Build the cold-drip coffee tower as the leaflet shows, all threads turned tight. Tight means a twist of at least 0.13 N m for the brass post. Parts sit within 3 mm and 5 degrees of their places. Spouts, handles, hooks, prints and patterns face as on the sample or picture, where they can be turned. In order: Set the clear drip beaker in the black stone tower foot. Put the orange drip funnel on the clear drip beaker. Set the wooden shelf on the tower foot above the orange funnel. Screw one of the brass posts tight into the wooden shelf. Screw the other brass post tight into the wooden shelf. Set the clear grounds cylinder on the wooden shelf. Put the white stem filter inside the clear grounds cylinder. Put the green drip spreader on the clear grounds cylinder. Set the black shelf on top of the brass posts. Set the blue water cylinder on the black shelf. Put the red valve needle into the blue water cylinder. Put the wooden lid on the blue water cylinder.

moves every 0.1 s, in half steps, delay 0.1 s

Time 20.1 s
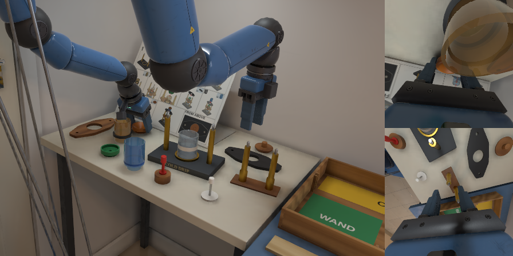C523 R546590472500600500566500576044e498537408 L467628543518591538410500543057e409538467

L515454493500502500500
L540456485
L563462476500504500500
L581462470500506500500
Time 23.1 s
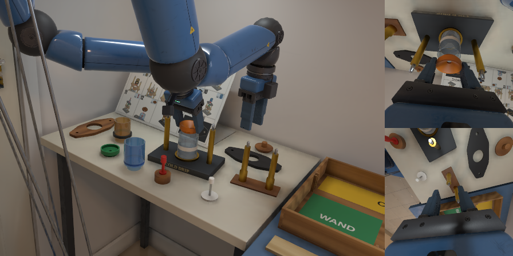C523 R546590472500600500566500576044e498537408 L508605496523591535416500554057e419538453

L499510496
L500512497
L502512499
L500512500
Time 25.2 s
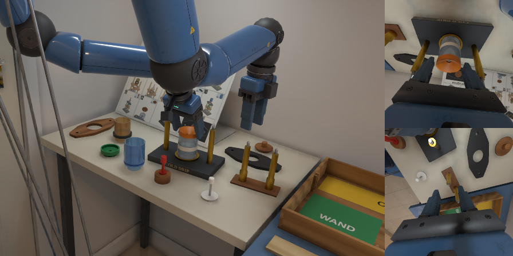C523 R546590472500600500566500576044e498537408 L507606494523591535416500554069e416539451

L475444479498502501500
L464452485497502503525
L443478497497500503500
L424504511
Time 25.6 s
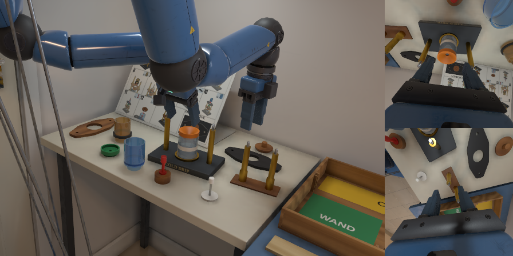C523 R546590472500600500566500576044e498537408 L500595489523591534417500555069e408541449

L408518521497500503500
L401522524497500503500
L397524525497500503500
L396524531497502503500
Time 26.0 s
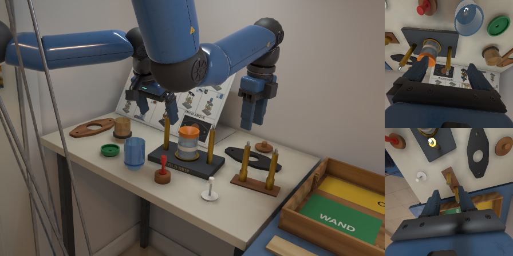C523 R546590472500600500566500576044e498537408 L480599494521592532417500555094e391543445

L402524539497502503500
L406524546497500503500
L412524557497500503500
L417524566497500503500
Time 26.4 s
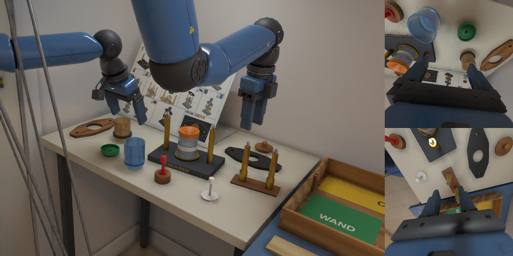C523 R546590472500600500566500576044e498537408 L458604503520594529417501556094e382543438

L423524574498500504500
L430522578498500504500
L434522583498500504500
L438524588497500503500
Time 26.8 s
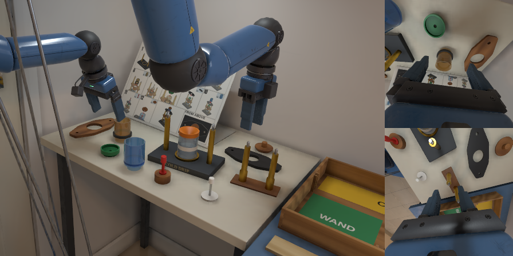C523 R546590472500600500566500576044e498537408 L442609519519595526418501557094e387543439

L442526587497500503500
L445530579498500504500
L460544556498502504500
L478552533498500504500
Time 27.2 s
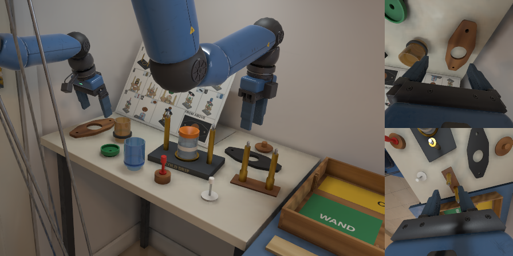C523 R546590472500600500566500576044e498537408 L429616537517596524418501557094e392543451

L491544515
L497528505498500501500
L499512498
hold
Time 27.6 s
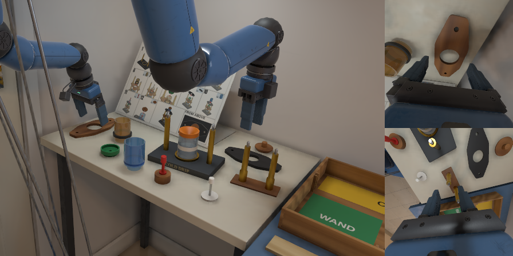C523 R546590472500600500566500576044e498537408 L427624540516596522418501557094e393543455

hold
L500500500
hold
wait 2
L501506502
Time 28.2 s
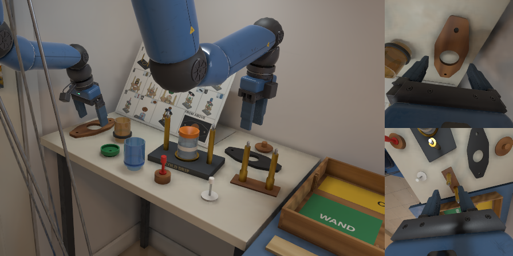C523 R546590472500600500566500576044e498537408 L427624539516596522418500557094e393543455

L502514506
L504522507
L504528507
L505524506
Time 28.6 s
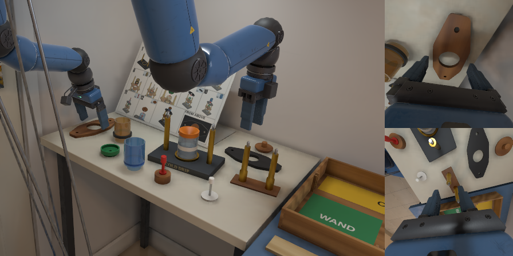C523 R546590472500600500566500576044e498537408 L428629541516596522418500557094e394542458

L503514503
L501506502
hold
hold
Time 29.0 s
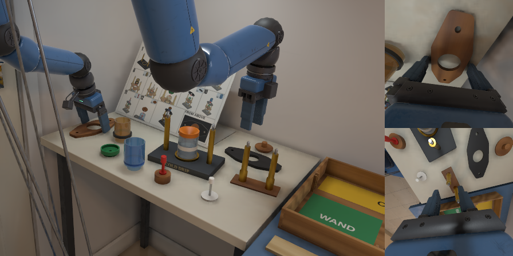C523 R546590472500600500566500576044e498537408 L429631541516596522418500557094e395542460

L499500498500500500460
L499500498500500500460
L500500500500500500460
hold
L500498500500500500460
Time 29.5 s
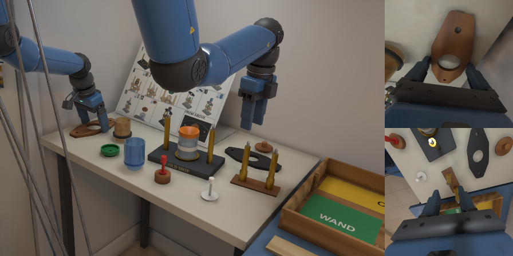C523 R546590472500600500566500576044e498537408 L429631541516596522418500557079e395542460

L500498500501500502490
L500500500501500502490
L500500500500500500490
hold
